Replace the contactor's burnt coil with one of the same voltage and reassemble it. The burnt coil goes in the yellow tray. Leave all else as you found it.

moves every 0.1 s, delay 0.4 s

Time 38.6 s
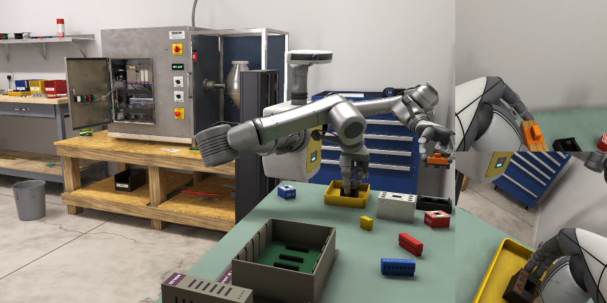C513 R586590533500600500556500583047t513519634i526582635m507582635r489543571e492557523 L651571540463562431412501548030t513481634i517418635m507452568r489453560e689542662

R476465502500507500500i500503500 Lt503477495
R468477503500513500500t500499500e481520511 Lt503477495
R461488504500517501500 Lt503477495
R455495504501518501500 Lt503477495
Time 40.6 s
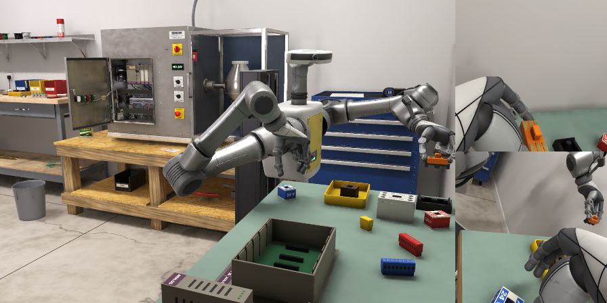C513 R544578536500600500591500541054t513516634i526586635m507585635r489543571e466585551 L651571540463562431412501548030t514481634i517418635m507452568r489453560e689542662

R499517501 Lt503477495
R500512501 Lt503477495
R499505501 Lt503477495
Lt503477495
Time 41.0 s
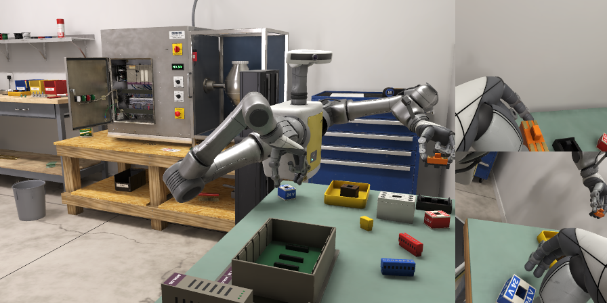C513 R542587535500600500592500540054t513516634i526586635m507585635r489543571e465591556 L651571540463562431412501548030t514481634i517418635m507452568r489453560e689542662

Lt503477495
Rt501504500i500496500m500496500 Lt503477495
Rt501507500i500493500m500493500 Lt503477495
Rt502510500i500490500m500490500 Lt503477495
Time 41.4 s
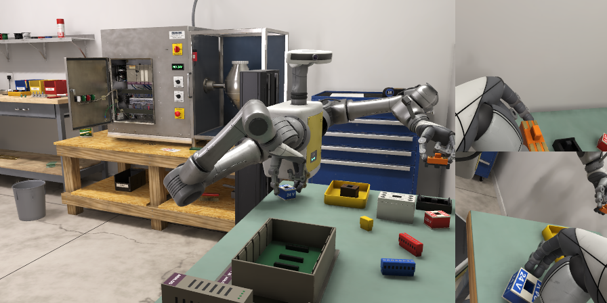C513 R541591535500600500592500540054t513516634i526586635m507585635r489543571e465595558 L651571540463562431412501548030t514481634i517418635m507452568r489453560e689542662

Rt502511500i500489500m500489500 Lt503477495
Rt500501500i500499500m500499500 Lt503477495
Rt500507498i499497499m500497499r500500499 Lt503477495
Rt501515496i499494498m499494497r500500497 Lt503477495
Rt502521494i499490497m499490496 Lt503477495
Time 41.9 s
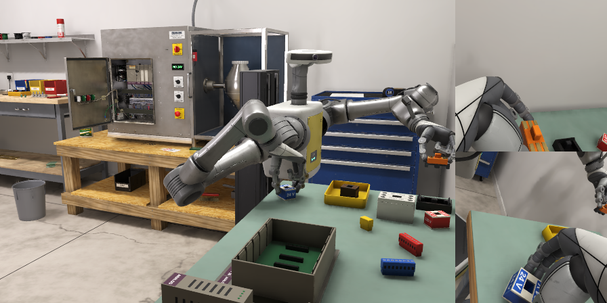C513 R541591535500600500592500540038t514523634i526577636m507577635r489543571e465595558 L651571540463562431412501548030t514481634i517418635m507452568r489453560e689542662

R500494502t501518495r500500497 Lt503477495
R500485502t501519495i499489498m500490497r500500497 Lt503477495
R500476501t501519495r500500497 Lt503477495
R500470501t501519495r500500497 Lt503477495
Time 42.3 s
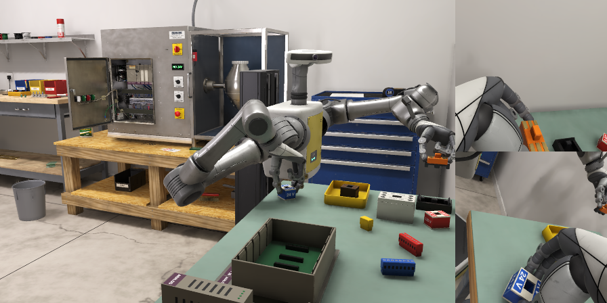C513 R541591535500600500592500540032t515527634i525575635m507575635r489543569e465595558 L651571540463562431412501548030t514481634i517418635m507452568r489453560e689542662

R499468501t501519495r500501497 Lt503477495
R499471501t501519495r500501497 Lt503477495
R500480501t501519495r500501497 Lt503477495
R500491502t501519495r500501498 Lt503477495
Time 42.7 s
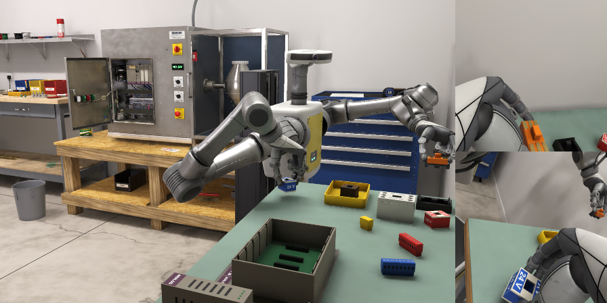C513 R542584535500600499592500540031t515527634i526574635m507574635r489543565e465591556 L651571540463562431412501548030t514481634i517418635m507452568r489453560e689542662

Rt501519495 Lt503477495
R499499501t501519495r500502499 Lt503477495
Rt501519495 Lt503477495
R505493500t501519495 Lt503477495
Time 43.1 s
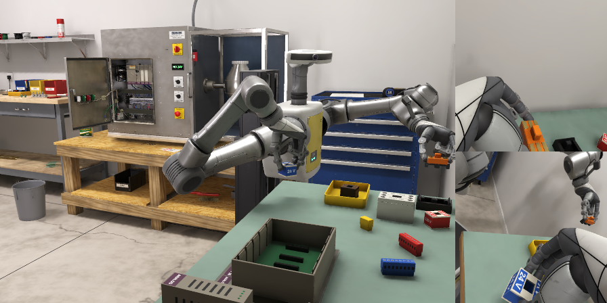C513 R542574535500600499592500540031t515527634i526574635m507574635r489545562e465583551 L651571540463562431412501548030t514481634i517418635m507452568r489453560e689542662

R514482498500499500500t501519495 Lt503477495
R527480495500496500500t500519495 Lt503477495
R541487491500491500500t500519495 Lt503477495
R549494489500488500500t500519495e527467468 Lt503477495
R551497488500488500500t500519495e529467471 Lt503477495
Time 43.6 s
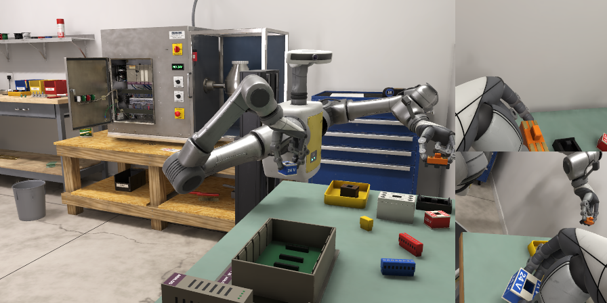C513 R542573535500600500592500540031t515527634i526574635m507574635r489547560e466582550 L651571540463562431412501548030t514481634i517418635m507452568r489453560e689542662

R551498489500489499500t500519495e531466473 Lt503477495
R551499489500490499500t500519495e533464476 Lt503477495
R551499489500490499500t500519495e535462479 Lt503477495
R552499489500489499500t500519495e540459481 Lt503477495
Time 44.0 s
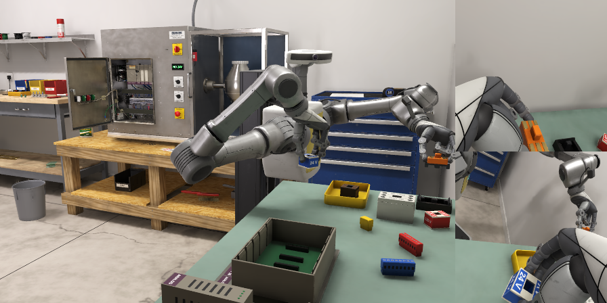C513 R559567531499600500586501551031t515527634i526574635m507574635r489547560e475569537 L651571539463562431412501548030t514481634i517418635m507452568r489453560e689542662

R552499488500489499500t500519495e545456484
R552499488499490499500t500519495e547455489
R551498489499490499500t500519495
R551498489500489499500t500519495
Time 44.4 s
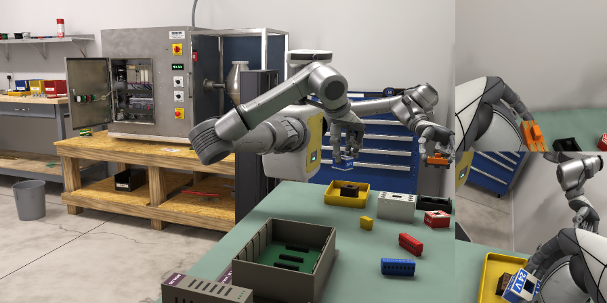C513 R581567525498600502577500564031t515527634i526574635m507574635r489547560e489552526 L651571540463562431412501548030t514481634i517418635m507452568r489453560e689542662

R551499488500489499500t500519495
R552499488499489499500t500519495
R549503489499490499500t500519495
R545511490500490499500t500519495
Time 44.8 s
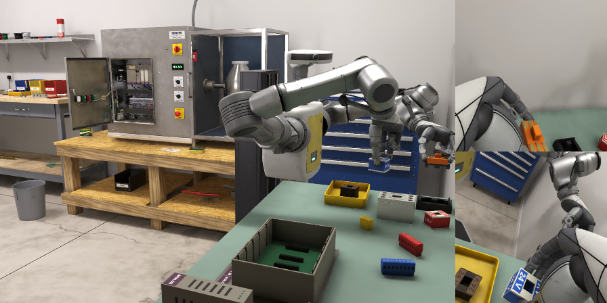C513 R604567519498600502565500576031t515527634i526574635m507574635r489547560e510533520 L651571539463562431412501548030t514481634i517418635m507452568r489453560e689542662

R533518492500492499500t500519495e549501501
R517522497t500519495
R505518500t500519495
R500507501t500519495
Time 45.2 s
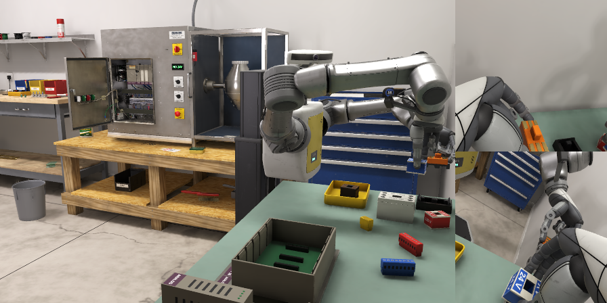C513 R626567513497600502552500586031t515527634i526574635m507574635r489547560e538518521 L651571540463562431412501548030t514481634i517418635m507452568r489453560e689542662

Rt499519495
Rt499519495
Rt499519495
R499504501t499519495
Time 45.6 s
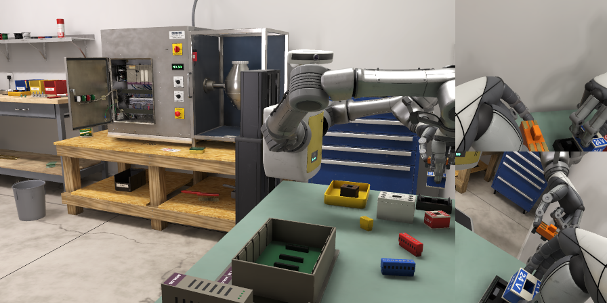C513 R636576510498600502546499589031t515527634i526574635m507574635r489547560e551519520 L651571539463562431412501548030t514481634i517418635m507452568r489453560e689542662

R499513501t499519495i499490497
R500517501500499500500t499519495
R500515501t499519495
R500512502t499519495
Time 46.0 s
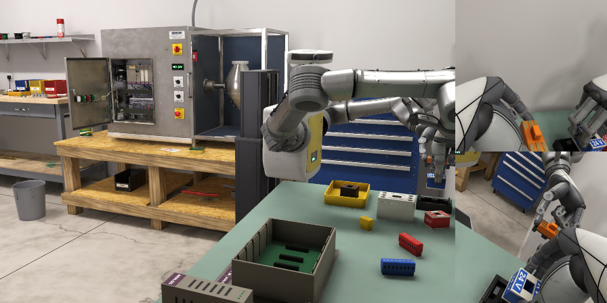C513 R636577510498600502546499589031t515527634i526574635m507574635r489547560e551519520 L651571540463562431412501548030t514481634i517418635m507452568r489453560e689542662

R499511502t499519495
R498510501t499519495
R499510501t499519495
R499508501t499510498i499495499m500495499
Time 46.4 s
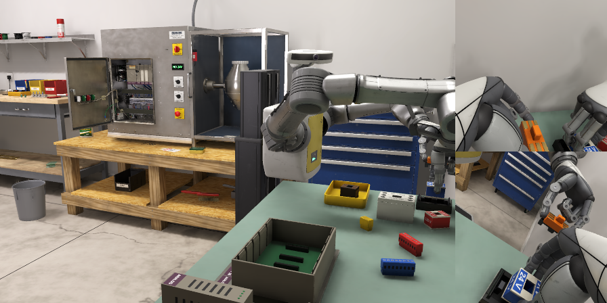C513 R636583510498600502545499589031t515527634i526574635m507574635r489547560e552520520 L651571539463562431412501548030t514481634i517418635m507452568r489453560e689542662

Rt500499500i500499500m500499500
Ri500501500m500501500
R500500501
Rt500499500i500501500m500501500
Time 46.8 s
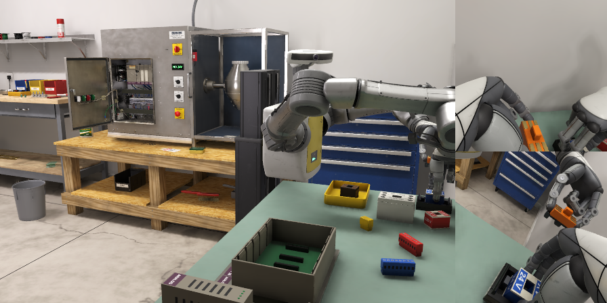C513 R636589510498600502545499589031t515527634i526574635m507574635r489547560e552522519 L651571540463562431412501548030t514481634i517418635m507452568r489453560e689542662

Ri500501500m500502500
Rt499495500i500505500m500506500
Rt499492500i500510500m500511500r500498505
Rt499493500i500511500m500511501r500497507
Rm499509501r500497507
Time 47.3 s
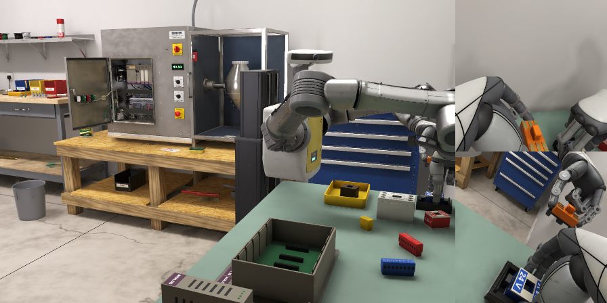C513 R636590510498600502545499589035t514525634i526576635m507576635r489547560e552522519 L651571540463562431412501548030t514481634i517418635m507452568r489453560e689542662

Ri500501500m499502500r500499506
Ri500498500m500498500r500500504
R499491502t500499500i500499500m500498500
R499478501
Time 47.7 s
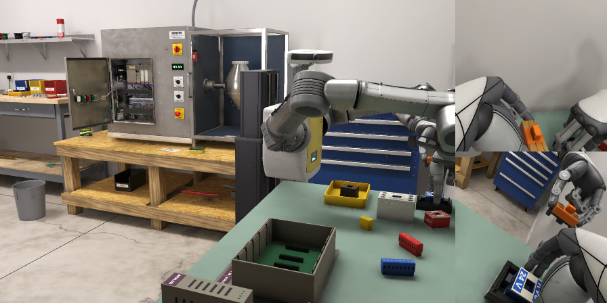C513 R636590510498600502545499589052t513518634i526586635m507586635r489544566e552522519 L651571539463562431412501548030t514481634i517418635m507452568r489453560e689542662

R497466500t499496500i500504500m500503500r500500501
R492458499t499493500i500507500m500507500
R482462494t498490500i500509500m500509500 L496498495
R469475487499500500500t499493500 L490498482
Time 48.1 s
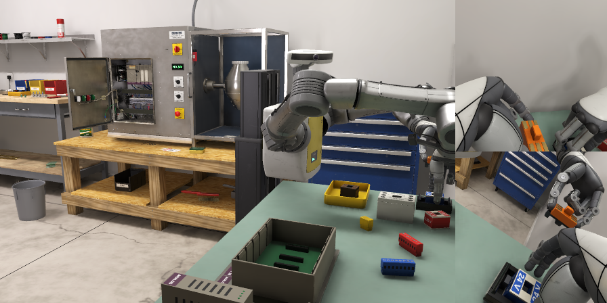C513 R636587510498600502545499589053t513517634i526585635m507586635r489544571e552522519 L651571539463562431412501548030t514481634i517418635m507452568r489453560e689542662

R460487482 L485501471501499500500
R457493481500500499500 L482504465501498500500
R458497482499500499500 L485507469
R460501483 L489511479
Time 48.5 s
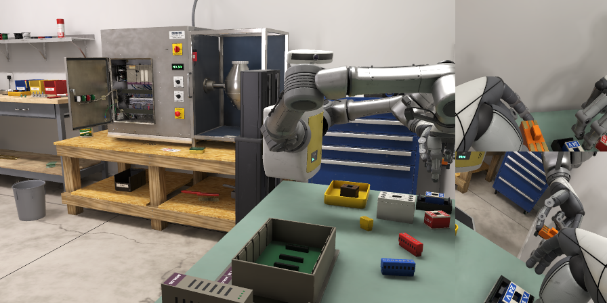C513 R631572508498600502545499589069t512509634i526593635m507594635r489544571e548518520 L650571538463562431412501548030t514481634i517418635m507452568r489453560e689542661

R468505487 L495510490
R480511493 L499505498
R490510497
R496505500
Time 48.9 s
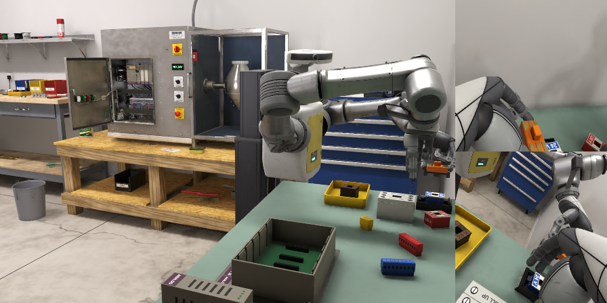C513 R612570499501600500545499589072t511507634i526595635m507595635r489544571e532522519 L643574523464563431412500547030t514481634i517418635m507452568r489453560e680542648

hold
hold
hold
R500505501 L492500488
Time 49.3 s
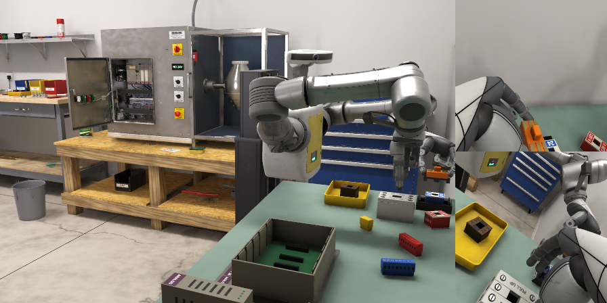C513 R605574496500600500545500589072t511507634i526595635m507595635r489544571e525525519 L642576522464563431411500546030t514481634i517418635m507452568r489453560e679544645

R500512501e503497501 L486502476501499500500
R499515500e503496502 L485503474
R499513501499501499500e502498500 L489502480
R500511502e502501499 L494503490
R499510502 L498505498
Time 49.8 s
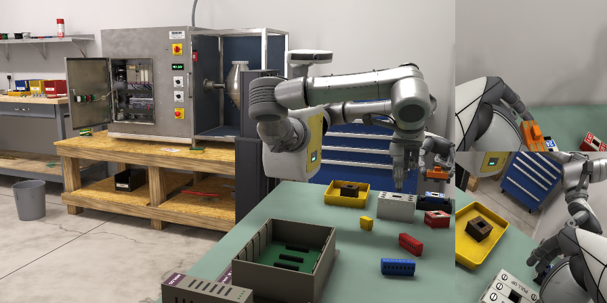C513 R605575496500600500545500589072t511507634i526595635m507595635r489544571e525526518 L641576520464562431411500547030t514481634i517418635m507452568r489453560e677544643

R499510502 L499508501
R499510501 L499509501
R499509501 L499509502
R500507502 L500507502
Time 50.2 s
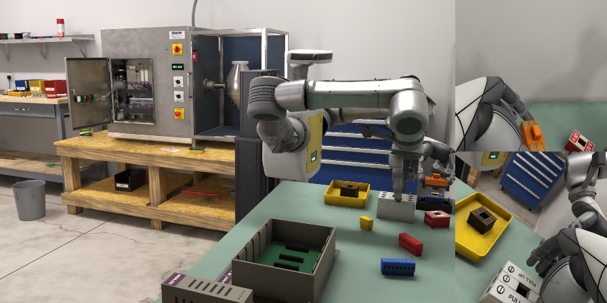C513 R605581495500600500546500589072t511507634i526595635m507595635r489544571e525525519 L636578510465563431411500546030t514481634i517418635m507452568r489453560e670545635

R500504502 L500504502
hold
hold
hold
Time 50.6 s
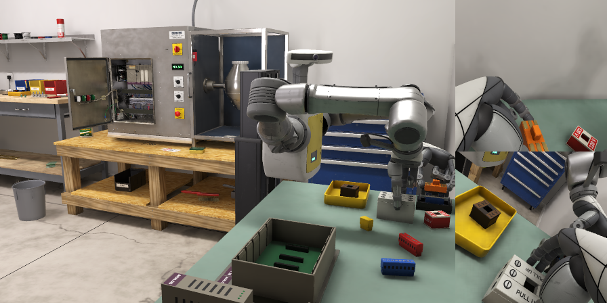C513 R604586495500600500546500589072t511507634i526595635m507595635r489544571e525526518 L636582510465563431411500546030t514481634i517418635m507452568r489453560e670548635

Rt501504500i500496500m500497500 Lt502488498i501512498
Rt501508500i500492500m500493500 Lt500501500i500501500
Rt502511500i500489500m500490500 Li500499500
Rt502511500i500489500m500489500
Rt502510500i500489500m500489500 Lt500501500i500499500
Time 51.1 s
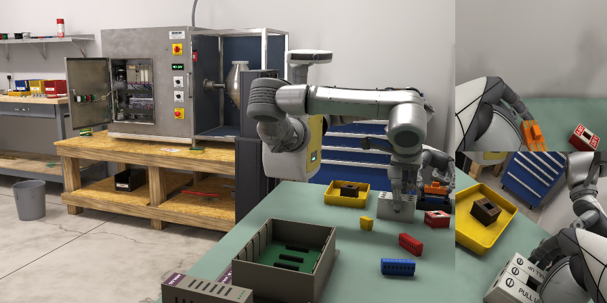C513 R604588495500600500546500589072t511507634i526595635m507595635r489544571e525526518 L636584510465563431411500546030t514480634i517418635m507452568r489453560e670548635

Rt500499500i499500500m500499500
Rt501519497i499492499m500493498r500500498 Lt499505500i500496500m500500501r500500501
Rt504539490i498484497m500485495r500500497 Lt499509500i500491500m500501506r500502505
Rt506552481i498475494m499477492r500500497 Lt498512500i500488500m500502508
